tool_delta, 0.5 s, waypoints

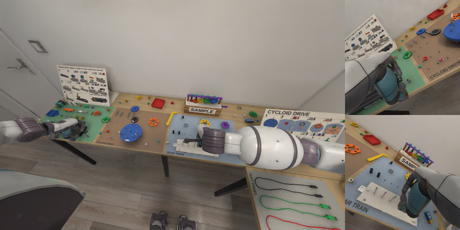R 156 613 321, 0 100 0, 19 0 98, 0, tips 24 44 133, 27 72 135, 9 56 78. L -596 646 386, -1 100 0, -14 0 -99, 13, tips 24 -35 133, 26 -82 135, 8 -54 93. Base. Head 9 50. Camera 710, 0 76 65, 100 0 0

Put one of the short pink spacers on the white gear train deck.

R514493507500501494500t501505498i501494497m500500500 L500500500500501501501t500499499i500500500m500500500 B500500500
